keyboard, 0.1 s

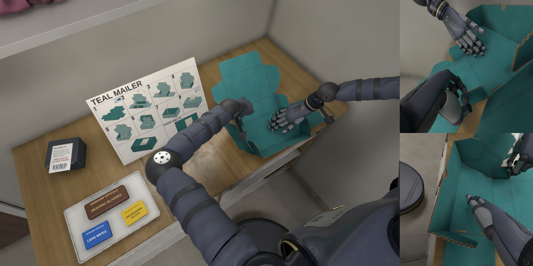R 409 852 528, 27 96 4, -96 27 -3, 30, tips 55 104 75, 27 143 97, 10 154 101, -18 145 98, -40 122 85. L 159 801 550, -16 92 35, -90 1 -43, 0, tips 17 -38 106, 19 -52 109, 7 -45 63, -10 -42 56, -22 -42 51. Base. Camera 870, -1 86 50, 100 1 0

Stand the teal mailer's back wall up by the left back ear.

R> x15 middle -2 0 0 L> d3 f4 s7
